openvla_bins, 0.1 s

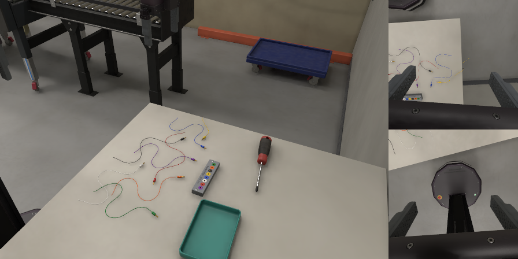R -406 -80 582, -2 78 62, -55 52 -66, 110. L -92 -272 898, -2 78 62, 55 -51 66, 110. Camera 624, 2 -78 -63

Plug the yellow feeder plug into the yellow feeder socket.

128 128 128 128 128 128 255 128 128 128 128 128 128 241
